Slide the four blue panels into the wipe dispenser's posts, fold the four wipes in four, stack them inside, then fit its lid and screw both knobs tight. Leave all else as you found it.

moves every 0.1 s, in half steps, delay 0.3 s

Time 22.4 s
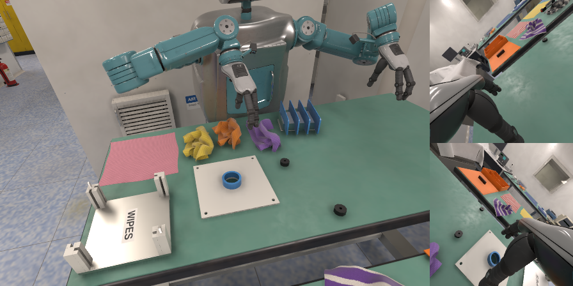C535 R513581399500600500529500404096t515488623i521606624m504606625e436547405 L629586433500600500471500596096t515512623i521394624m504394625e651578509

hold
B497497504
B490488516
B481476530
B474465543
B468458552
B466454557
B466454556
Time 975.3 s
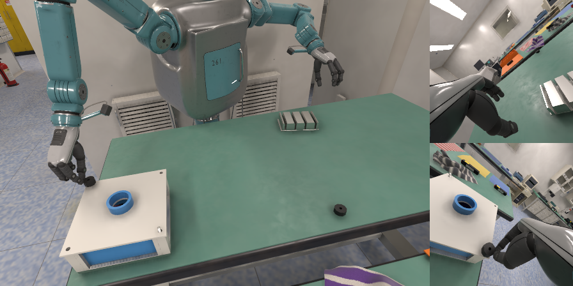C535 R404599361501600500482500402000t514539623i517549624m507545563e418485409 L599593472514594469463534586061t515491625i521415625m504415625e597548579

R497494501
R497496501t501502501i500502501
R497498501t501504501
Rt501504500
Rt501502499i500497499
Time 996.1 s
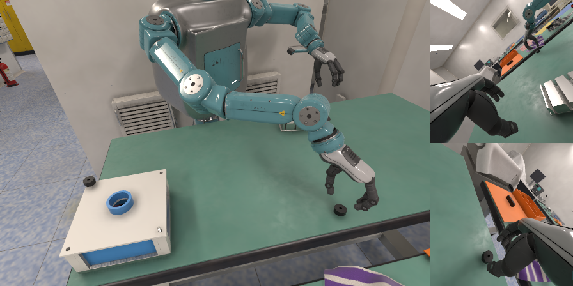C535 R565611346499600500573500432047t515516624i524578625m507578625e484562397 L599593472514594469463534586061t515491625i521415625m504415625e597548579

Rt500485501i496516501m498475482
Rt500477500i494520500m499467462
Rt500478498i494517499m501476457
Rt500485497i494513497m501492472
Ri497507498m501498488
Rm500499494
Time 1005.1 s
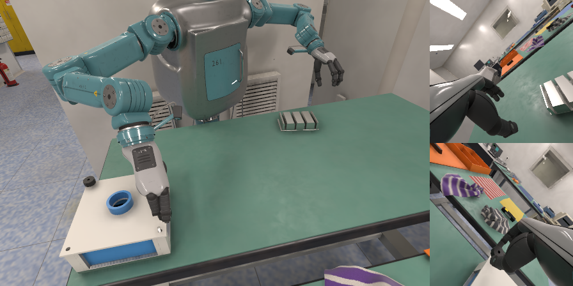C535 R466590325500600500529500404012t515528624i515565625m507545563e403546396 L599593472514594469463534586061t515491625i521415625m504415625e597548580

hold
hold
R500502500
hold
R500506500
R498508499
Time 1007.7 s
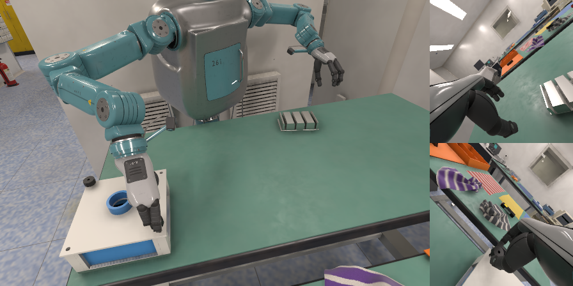C535 R462596325500600500528500404012t515528624i515565625m507545563e401544398 L599593472514594469463534586061t515491625i521415625m504415625e597548579

R502504501500498500500
R502504501
R500506500
hold
R500504500
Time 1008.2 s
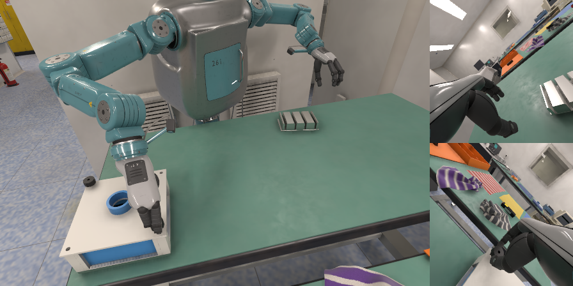C535 R462597325500600500528500404012t515528624i515565625m507545563e401544398 L599593472514594469463534586061t515491625i521415625m504415625e597548579

hold
R500504500
hold
R500502500
R500502500
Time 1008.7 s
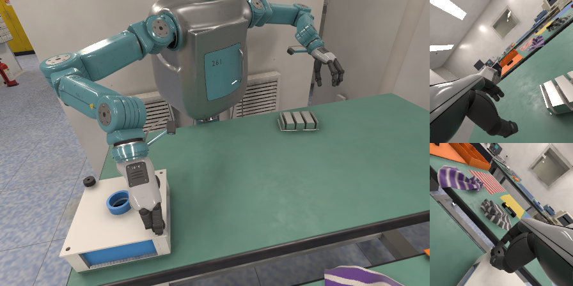C535 R462598325500600500529500404012t515528624i515565625m507545563e401544398 L599593472514594469463534586061t515491625i521415625m504415625e597548579

R500502500
R500502500
R500502500
R500504500
hold
R500502500
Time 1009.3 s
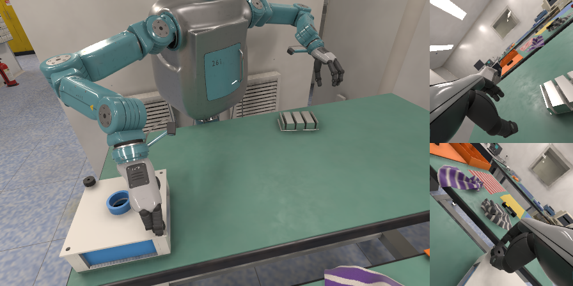C535 R462599325500600500529500404012t515528624i515565625m507545563e401545398 L599593472514594469463534586061t515491625i521415625m504415625e597548579

R500502500
hold
R500504500
hold
R500504500
R500500500
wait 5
Rt501505499i501495499m500500501
Rt500497500i500503500m500500502
Rt499495500i501505500m500500503
Rt494497500i506503500
Rt488501500i512499500m500500502
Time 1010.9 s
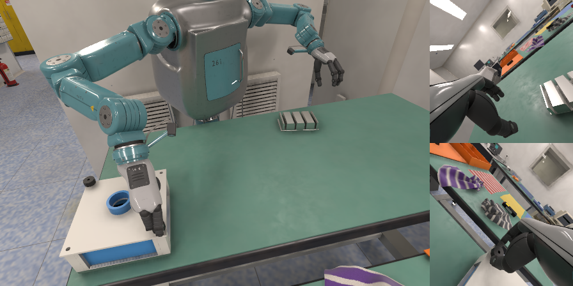C535 R462599325500600500529500404012t515527624i516565625m507545563e401545398 L599593472514594469463534586061t515491625i521415625m504415625e597548579

Rt484506500i514494500m500500502
Rt488508500i511492500
Rt496509500i504492500m500500502
Rt504510500i498491499
Rt508510499i494490497
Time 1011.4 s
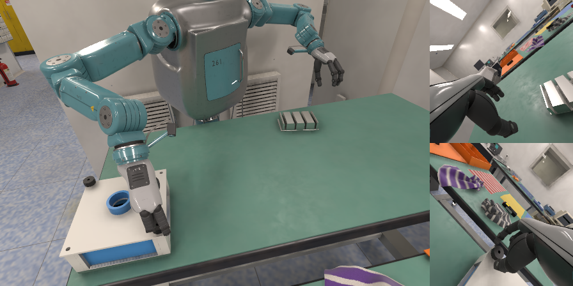C535 R462599325500600500529500404013t501527624i529565625m506545567e401545398 L599593472514594469463534586061t515491625i521415625m504415625e597548579

Rt509507500i495493498
hold
Rt509505499i495496498m500500501
Rt510505499i494497498
Rt511505498i493497498
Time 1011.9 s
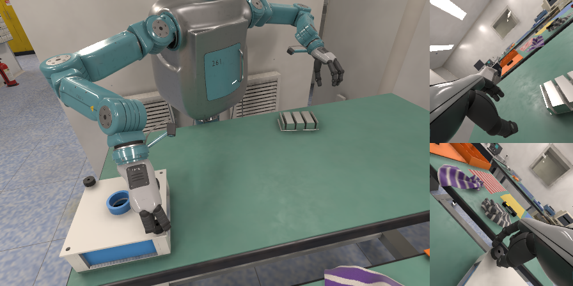C535 R462599325500600500529500404003t501533625i529557625m506545568e401545398 L599593472514594469463534586061t515491625i521415625m504415625e597548579

Rt512506498i493496498
Rt512508498i493495498
Rt511509498i494493498
Rt510510498
Rt505500500i498501500
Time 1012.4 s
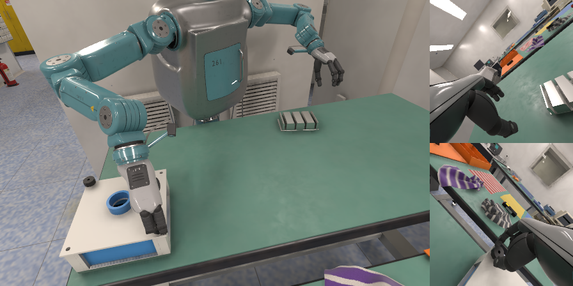C535 R462599325500600500529500404010t508528625i521563626m506545569e401545398 L599593472514594469463534586061t515491625i521415625m504415625e597548579

R500500500t503497499i499504499
Rt501495499i499505499
Rt497496499i503503499
Rt490499500i509500500
Rt484505500i515495500
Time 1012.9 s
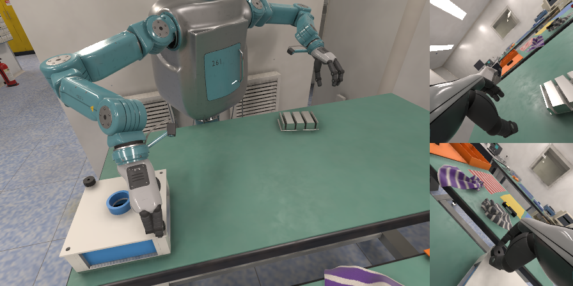C535 R462599325500600500529500404015t516526625i515567625m507545569e401545398 L599593472514594469463534586061t515491625i521415625m504415625e597548579

Rt484508500i515492500
Rt491509500i508492500
Rt500510499i500491499
Rt507511499i495490498
Rt508510499i494491498
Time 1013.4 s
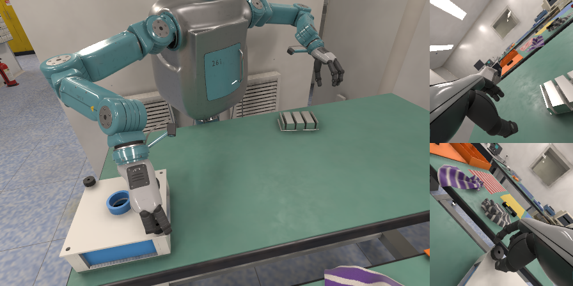C535 R462599325500600500529500404011t499528624i531564625m507545569e401545398 L599593472514594469463534586061t515491625i521415625m504415625e597548579

Rt509506500i496495499
Ri496496499
Rt510505499i495497498
Rt511505499i494497498
Rt512506498i493497498
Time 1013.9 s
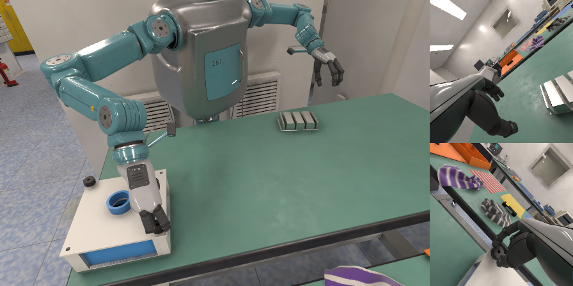C535 R462599325500600500529500404003t501533624i528557625m507545569e401545398 L599593472514594469463534586061t515491625i521415625m504415625e597548579

Rt512507498i493496498
Rt512509498i493494498
hold
Rt508510497
Rt503498499i498503500
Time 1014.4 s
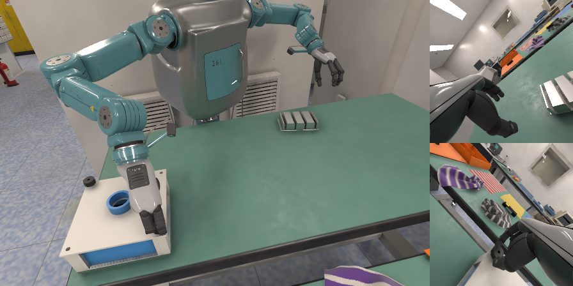C535 R462599324500600500529500404011t509528625i520563625m507545569e401545398 L599593472514594469463534586061t515491625i521415625m504415625e597548579

Rt503496499i499505500
Rt500496500i500505500
Rt493498500i506502500
Rt486503500i513498500
Rt483507500i515493500
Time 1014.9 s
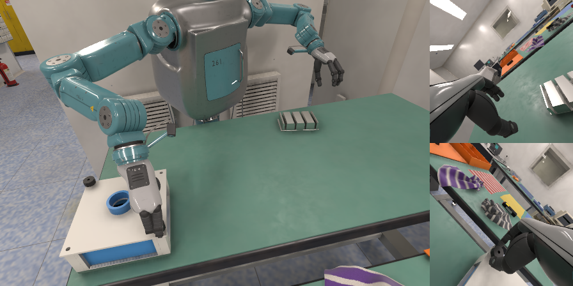C535 R462599325500600500529500404016t516525624i515567626m507545569e401545398 L599593472514594469463534586061t515491625i521415625m504415625e597548579

Rt488509500i511492500
Rt497509500i504491499
Rt505510499i497491498
Rt508510499i494490497
Rt509506500i495494499
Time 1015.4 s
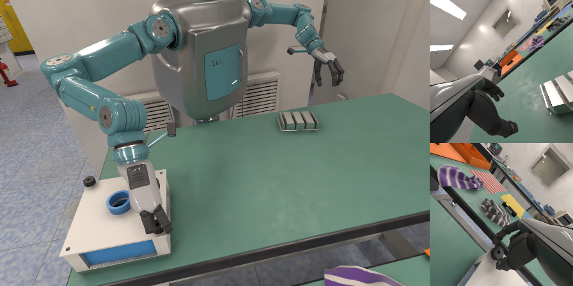C535 R462599325500600500529500404008t498530625i531562626m507545569e401545398 L599593472514594469463534586061t515491625i521415625m504415625e597548579

hold
Rt509505499i495496498
Rt510505498i494496497
Rt511506498i493496497
Rt512507498i493495498
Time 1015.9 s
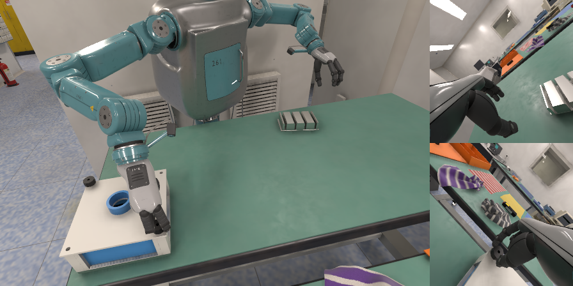C535 R462599325500600500529500404004t501532625i528558626m507545569e401545398 L599593472514594469463534586061t515491625i521415625m504415625e597548579

Rt512508498i493494498
Rt511509498i494493498
Rt509510497
Rt504500500i498502500
Rt502497500i499504500
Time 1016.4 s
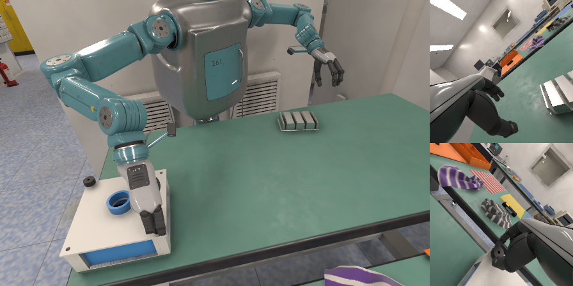C535 R462599325500600500529500404012t511527625i518564626m507545569e401545398 L599593472514594469463534586061t515491625i521415625m504415625e597548579

Rt500496500i499505500
Rt496497499i504503499
Rt488500499i510500499
Rt483505500i515495500
Rt485508500i514493500
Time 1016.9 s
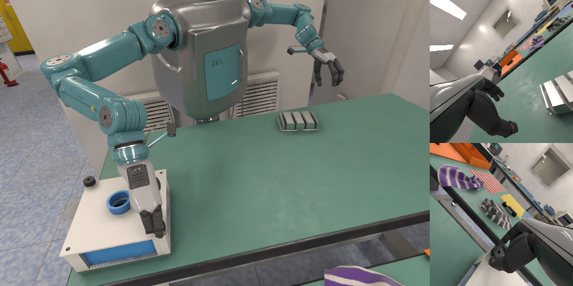C535 R462599325500600500529500404017t516524625i515569626m507545569e401545398 L599593472514594469463534586061t515491625i521415625m504415625e597548579

Rt493509500i507492500
Rt502510500i499491499
Rt507510499i494489498
Rt509507500
Rt509506500i496495499
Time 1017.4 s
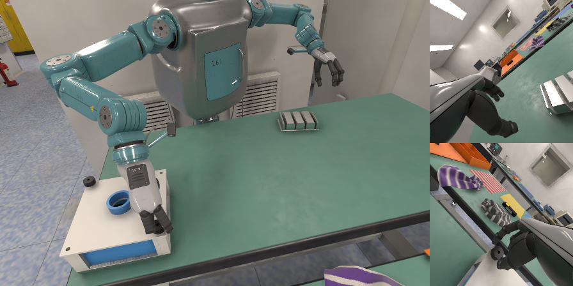C535 R462599325500600500529500404006t498531624i532561625m506545569e401545398 L599593472514594469463534586061t515491625i521415625m504415625e597548579

Rt509505499i496496498
Rt510505499i495497498
Rt511506498i494496497
Rt512506498i493496498
Rt512507498i493495498
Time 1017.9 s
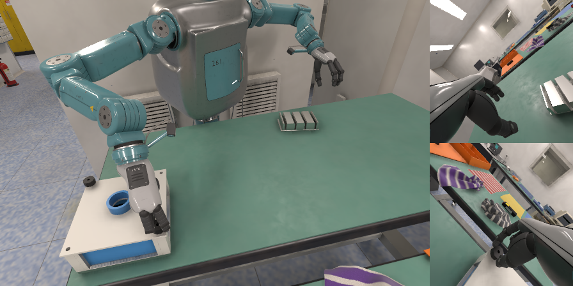C535 R462599325500600500529500404005t502532625i527559625m506545569e401545398 L599593472514594469463534586061t515491625i521415625m504415625e597548579

Rt512508498i494494498
Rt510509498i496493498
Rt506500500i497501500
Rt504498500i498504500
Rt503496500i499505500
